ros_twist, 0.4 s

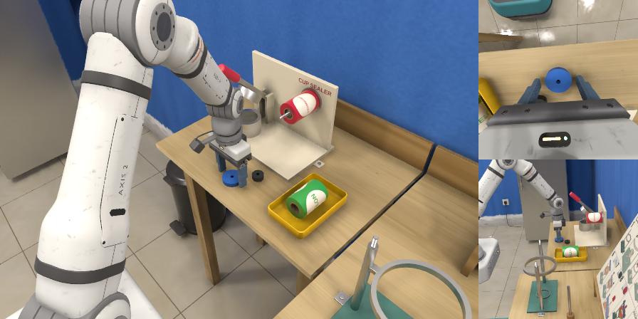R 517 240 20, 0 0 -100, -1 100 0, 72. Base. Camera 101 -325 697, 46 59 -67, 75 -66 -6

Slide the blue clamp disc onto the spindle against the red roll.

twist: {linear: {x: -0.001, y: 0.000, z: -0.007}, angular: {x: 0.00, y: 0.00, z: 0.00}}
gripper: {position: 0.032}
cmd_vel: {linear: {x: 0.000, y: 0.000}, angular: {z: 0.000}}
